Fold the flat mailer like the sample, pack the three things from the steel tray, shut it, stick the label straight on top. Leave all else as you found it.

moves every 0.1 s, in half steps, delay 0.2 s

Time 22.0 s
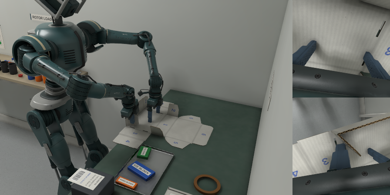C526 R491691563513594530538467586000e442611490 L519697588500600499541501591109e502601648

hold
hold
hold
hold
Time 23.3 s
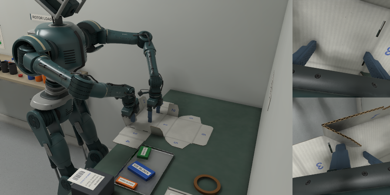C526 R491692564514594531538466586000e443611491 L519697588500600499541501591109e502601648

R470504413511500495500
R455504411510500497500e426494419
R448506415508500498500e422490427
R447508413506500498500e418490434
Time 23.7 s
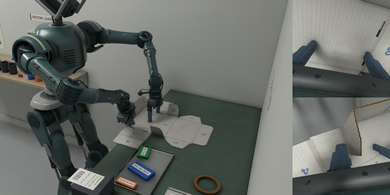C526 R484692548517591537537459583000e430611476 L519697588500600499541501591109e502601648

R449512411504500501500e419492445
R451512410504502501500
R459526424
R472552446502500499500
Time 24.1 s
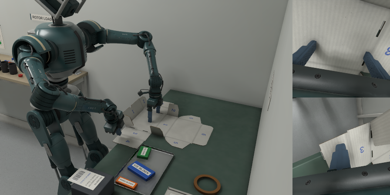C526 R472694528519589541537455581000e411609463 L519697588500600499541501591109e502601648

R489566476
R507562510
R516530527
R512482519e515484502
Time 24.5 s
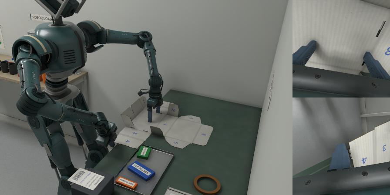C526 R468706522519589542537454581000e408615463 L519697588500600499541501591109e502601648

R512444511
R515424516
R524414526
R530410539
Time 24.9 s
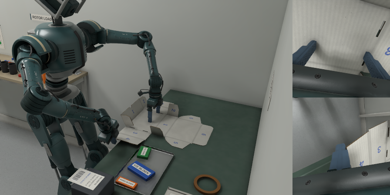C526 R470696526519589541537455581000e409610462 L519697588500600499541501591109e502601648

R534416552e539462513
R538424564501498502500e552464522
R541442576e564472533
R543466583
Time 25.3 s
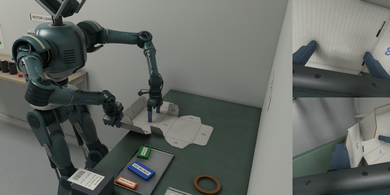C526 R477677537519589542537454581000e416602464 L519697588500600499541501591109e502601648

R541486582500500500500
R536498573
R514504554
R480504533
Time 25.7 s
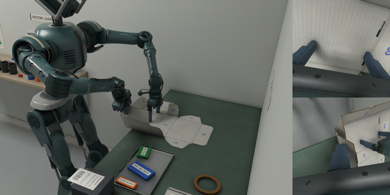C526 R485672554519589542536455581000e431601475 L519697588500600499541501591109e502601648

R456502519500500500500
R450500513
R463500509e491492490 L500512506502502501460
R484502503 L503476512502502501460
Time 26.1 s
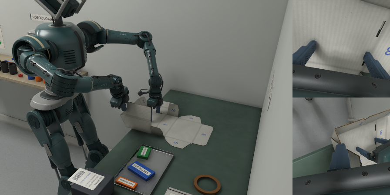C526 R477672560519589541536454581000e431601475 L519697588500600499541501591109e502601648

R505500509495500504500 L507438517502500499460
R521496523485500506500 L508412514500500500460
R535496534478500511540 L495416520496500501460
R543498531476500511540 L479428529493500504460e482460559
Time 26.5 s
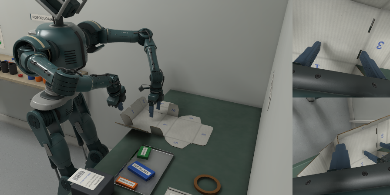C526 R476672562517590539537457583000e432600475 L520688590500600500541500591086e502597651

R550498521478500509540 L464440540489500505460e473468572
R561502503479500508540 L454452549487500506460e463482586
R568506490482500509540 L450472558488500508460e454496593
R571508487483500507540 L451492567488500508460e446508593
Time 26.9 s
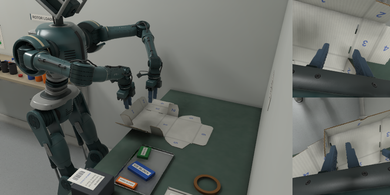C526 R488671567509597521540477589030e446596494 L513672599497600492541508591045e495588670

R569512488483498507540 L451502568488500508464e440514586
R569516488483498507540 L452506570488500508500e431520585
R562524492487500504540 L452510570487500506500e423524579
R548540500488502503540 L454514570487500506500e418524574
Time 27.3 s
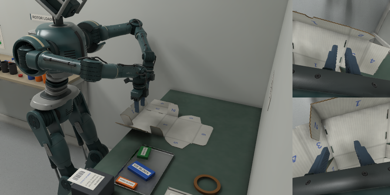C526 R504674564503600508540492591066e452598507 L502671614492598482540519590009e482591690

R532556509492502502535 L464530561487500506500e426524553
R519562515496500501500 L478554546488500508500
R513564517498500499500 L494574529488500508500
R511564518498500499500 L503582518487500506500
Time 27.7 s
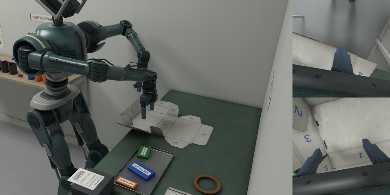C526 R511684566500600502541498591102e455606521 L494678627488595472539530587000e467596702

R509560516498500501500 L505566511491500505500
R506552513 L504532505
R504544507
R503536503
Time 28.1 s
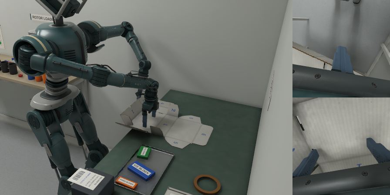C526 R513697569499600501541500591110e453615532 L495691630484593466538538585000e470597700

R501532502
R501532502500500500500 L504502499500500500500
hold
hold
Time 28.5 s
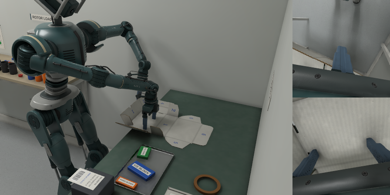C526 R513698569500600500541500591110e453617535 L495691630485593466538537585000e470597700

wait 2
L506504500
L508504500
L508504500
hold
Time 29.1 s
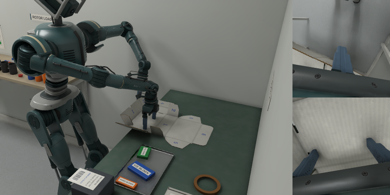C526 R513699569500600500541500591110e453617535 L495691630485593466538537585000e470597700

hold
L533504492e513506488
L562504484
L565504479
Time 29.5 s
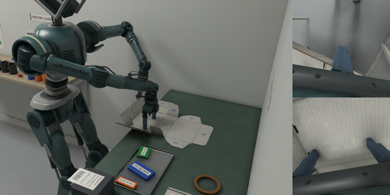C526 R513699569500600500541500591110e453617535 L496691629485593466538537585000e472598699

L562506478502500499500
L553514474506500498500
L541514469508500498500
L530516460508498498500
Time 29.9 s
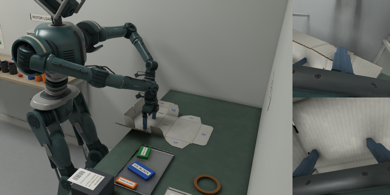C526 R513698569500600500541500591110e453617535 L507689625485593466538537584000e478598694

L520516455508498498500
L508506448506500498500
L496502443
L484502444498500501500e521500471
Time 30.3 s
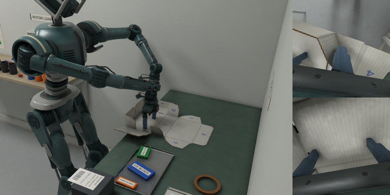C526 R513699569500600500541500591110e453617535 L513691617487595470539533586000e486599686

L475502451494500502500e513496481
L481504472495500504500
L497504490
hold
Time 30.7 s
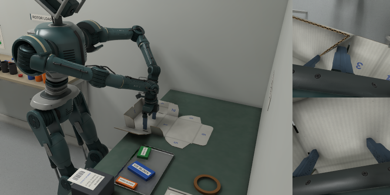C526 R513699569500600500541500591110e453617535 L508691604487594469539533586000e490599679

hold
hold
hold
L504506501
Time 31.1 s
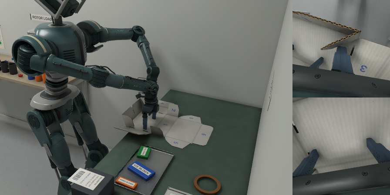C526 R513699569500600500541500591110e453617535 L508691604486594469539534586000e491599679

hold
L502506501
hold
hold
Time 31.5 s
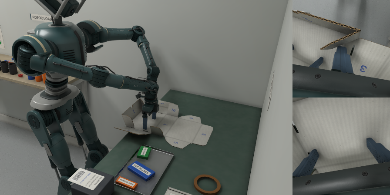C526 R513699569500600500541500591110e453617535 L508691604486594469538534586000e490600679

hold
L527506536495500504500
L549506573489500505500
L547506595489500505500
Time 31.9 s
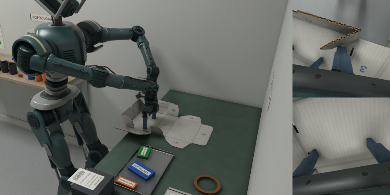C526 R513699569500600500541500591110e453617535 L508691605486594468539535585000e489600681

L536506600491500505500
L532510601493500504500
L532512601
L534514601499500502500e486498515
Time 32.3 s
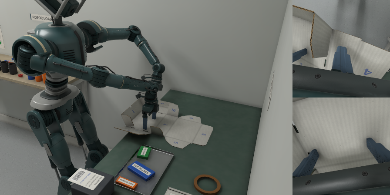C526 R513699569500600500541500591110e453617535 L517691626483590461537543583000e481601691

L534518596499502502500
L528540575498502501500
L517564545
L504568505
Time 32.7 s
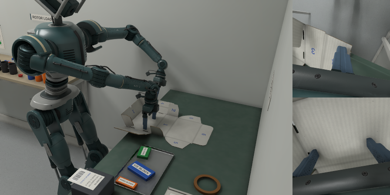C526 R513698569500600500541500591110e453617535 L524694647482589459537545581000e479603692

L493554477
L493510477
L500464485
L503432482
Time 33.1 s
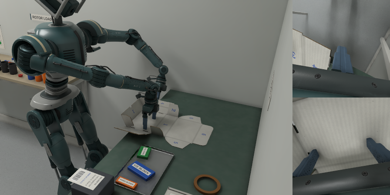C526 R513699569500600500541500591110e453617535 L523706647481589459537545581000e481607689

L502420472499500502500
L496416459
L491414442
L484420430498500501500e491476511
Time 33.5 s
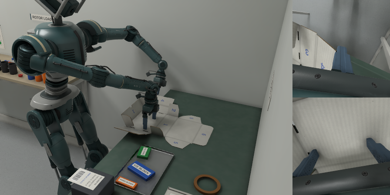C526 R514698570501600500541500591110e453617535 L522690644481589459537545581000e476600695

R496532501 L479434421e497480505
L471456415e507488496
L466478414e517494487
L468496420
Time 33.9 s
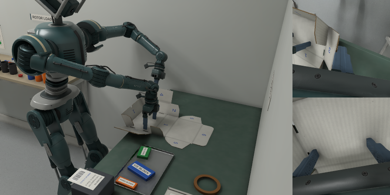C526 R514698570501600500542500591110e453617535 L518675631482589459537545581000e475597696

L470504434
L467506472
L459504510
L456500528
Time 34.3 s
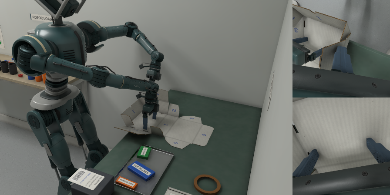C526 R514698570501600500542500591110e453617535 L511672614482589459537545581000e479596693

L462498528498502501500
L490490507499514496500
L516482485498528492540
L529478473498534492540
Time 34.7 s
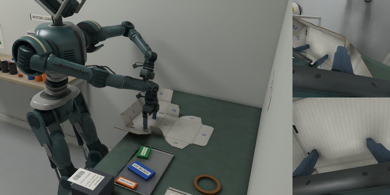C526 R514698570501600500542500591110e453617535 L501671618482589458537545581000e472596699

L532480474498536492540
L535486477497536490540
L537492479497536490540e537492468
L540498480497534490540e535490465
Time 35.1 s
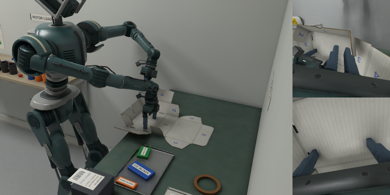C526 R514698570501600500542500591110e453617535 L506666613478590462561543566023e479595693

L543504483497534490540
L544508487497534490540
L547512488499534490540
L548514486499536490540
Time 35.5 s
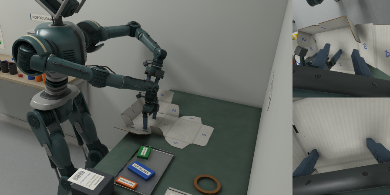C526 R514698570501600500542500591110e453617535 L514665609475591467580539546059e486594685

L546512486497536490538
L547512488497534490500
L549514488497534490500
L549514488497534490500
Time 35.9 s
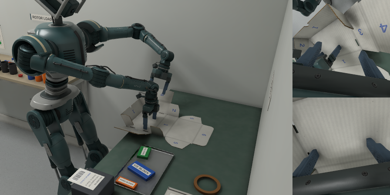C526 R514698570501600500542500591110e453617535 L522667606474592471591533525090e491595678

L547512488497534490500
L547512488497536490500e522504454
L548512486499536490500e521502450
L548512486499534490500e516504454
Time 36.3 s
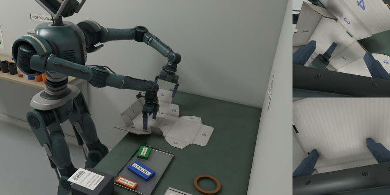C526 R514698570501600500542500591110e453617535 L532669604474594476596527500110e496597669

L549516488497534490500
L549526488497534490500
L544542487497532490500
L528570490498520494500
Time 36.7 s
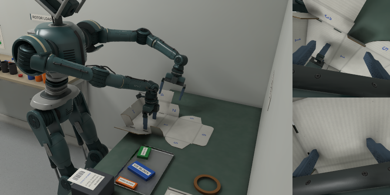C526 R514698570501600500542500591110e453617536 L543671601476595482594518470110e501600655

L510588493499508496500
L503564497
hold
hold
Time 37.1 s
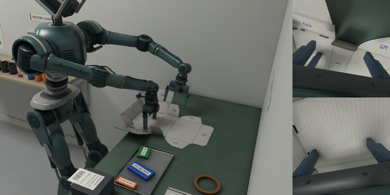C526 R514698570501600500542500591110e453617535 L547686599477596483590514458110e501608647

L504504501
hold
L502506499
L490510503501502502500
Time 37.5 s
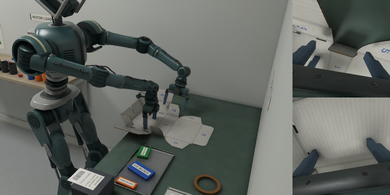C526 R514698570501600500542500591110e453617536 L547686599478596483590513458110e501608647

L481512506501504502500
L481502508e500488523
L484490509
L486480508500502500500
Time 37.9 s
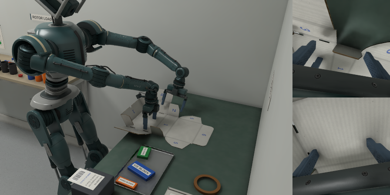C526 R514698570501600500542500591110e453617535 L543687600477596484589514456110e501607651

L483480511502502501500
L477478513506500500500
L472478517508500498500
L468482520512502497500
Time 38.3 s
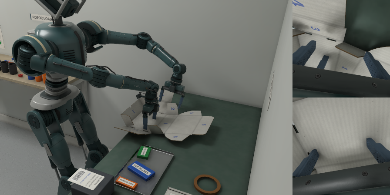C526 R514698570501600500541500591110e453617535 L539682601479597486589513456110e500603658

L466488520514500498500
L462494520514500498500
L461498522514502498500e495480518
L461504524515502500500
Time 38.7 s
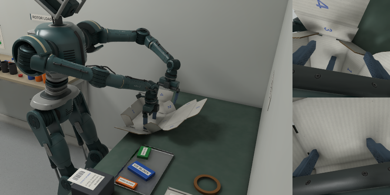C526 R514698570501600500541500591110e453617535 L532677605484598493590512457110e498598664

L461510522512502499500
L464516513509508495500
L470518505508514493500
L482516501
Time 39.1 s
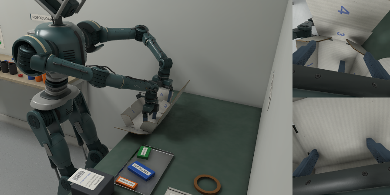C526 R514698570501600500541500591110e453617535 L524677608490599501589510455110e496595669

L494512502505504503500
L501510502503502503500
L501510502
hold
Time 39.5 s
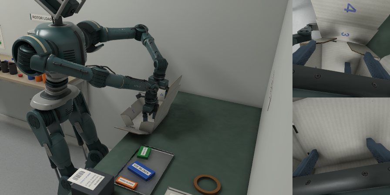C526 R514698570501600500541500591110e453617535 L521677608493600504587508451110e496595669

L499512502
L491516505502504508500
R496524499501500502460 L485520506503508510492
R496484499502500501460e506478471 L490520503503506503500
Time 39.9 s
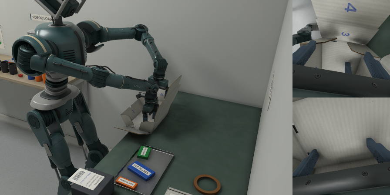C526 R514698570501600500541500591110e453617535 L520678608492600504586508450110e496595669

R493438498504498501460e512448442 L498520499500502500483
R495398497506498498460e512428434 L503518495500496500500
R491392492506500498460e504426434 L504516493500492500487
R480410468512500497460 L507518490499488496500
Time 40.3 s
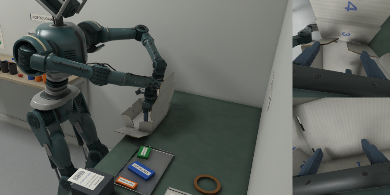C526 R513686570501600502540498591079e455608526 L520679608494600503586507450090e496596670

R468430441519500492460 L507518490498486492500
R460446422522500489460 L505518494498490494500
R461458416519500486462
R465476410513498480500e431480379
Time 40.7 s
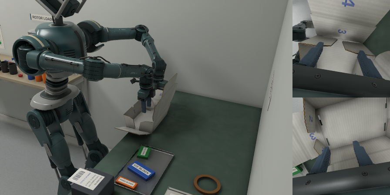C526 R507671561506599512540487591048e453598508 L522679605499600501590501456079e496596669

R473492408508496471500e423480393
R478506411503496466500e421492409
R482510416498498465500
R485512419496498464500
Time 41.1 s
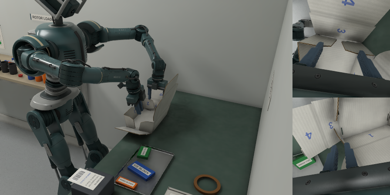C526 R500666541525595521534472590014e438593481 L522679605500600500590500457079e496596669

R485514419496496464500
R485512419496496464500
R486514423496498464500
R491534442496498472500
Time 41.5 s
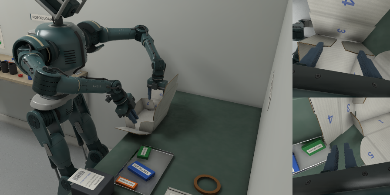C526 R495668520552583519521466592014e414597463 L522679605500600500590500457079e496596669

R499554467497498482500
R505568490499500490500e495544504
R507568504e512544513
R506544507
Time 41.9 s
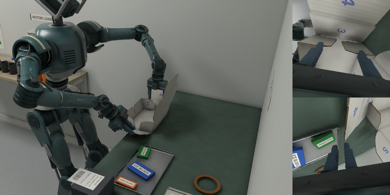C526 R494677512564575518515465593014e405604459 L522679605500600500590500457079e496596669

hold
hold
hold
hold
hold
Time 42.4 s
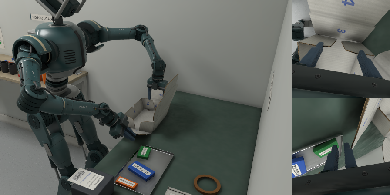C526 R494684513565574518514465593014e406610461 L522679605500600500590500457079e496596669

R502500499
hold
R501500502
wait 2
R515492514498498501509
